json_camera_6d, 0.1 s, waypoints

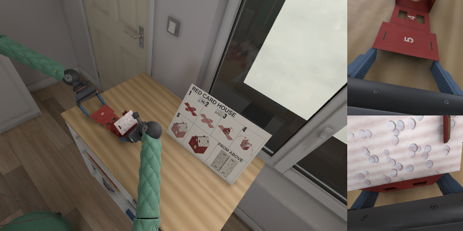R -233 90 1003, -67 11 74, 56 -58 59, 91. L -426 -33 1071, 53 80 27, -57 58 -58, 101. Camera 864, 12 -64 -76
{"right": {"position": [-0.233, 0.090, 1.003], "rotation": [-0.494, -0.805, -0.329, 0.560, -0.583, 0.588], "gripper": 0.091}, "left": {"position": [-0.426, -0.033, 1.071], "rotation": [0.623, -0.155, -0.767, -0.573, 0.577, -0.582], "gripper": 0.101}}

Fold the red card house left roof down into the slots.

{"right": {"position": [-0.233, 0.090, 1.004], "rotation": [-0.493, -0.805, -0.330, 0.560, -0.584, 0.588], "gripper": 0.087}, "left": {"position": [-0.405, -0.043, 1.040], "rotation": [0.625, -0.151, -0.766, -0.572, 0.578, -0.582], "gripper": 0.101}}
